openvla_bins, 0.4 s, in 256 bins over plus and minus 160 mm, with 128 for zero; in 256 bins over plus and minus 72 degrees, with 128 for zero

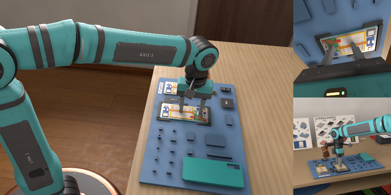R 152 42 955, -2 77 64, -99 -10 10, 55. Camera 666, 2 -77 -64

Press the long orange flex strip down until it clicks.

129 113 116 128 129 127 127
